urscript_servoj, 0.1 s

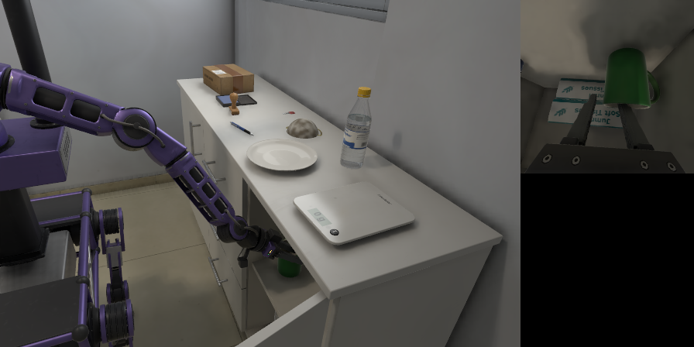R joints -87 108 -31 43 -18 -29 47, 195 729 90, 6 81 -59, -100 7 0, 40. Torso joints 88. Camera 871 311 817, -80 34 -50, 38 93 3
servoj([-1.5131, 1.8878, -0.5493, 0.7560, -0.3150, -0.5071, 0.8158])
rq_move(128)
set_torso([0.088])

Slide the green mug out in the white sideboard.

servoj([-1.4985, 1.9121, -0.5479, 0.7049, -0.3211, -0.4839, 0.8197])
